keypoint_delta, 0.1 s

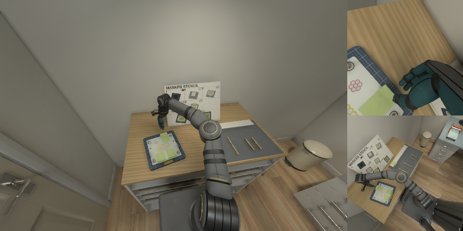R -78 595 525, 16 84 -51, -39 53 75, 18, tips 13 24 104, 17 55 105, 3 55 105. Base. Camera 660, 0 68 74, 100 0 0

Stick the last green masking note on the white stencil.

R510498502489496491490502500t500500500i500501500m500500500 B500500500
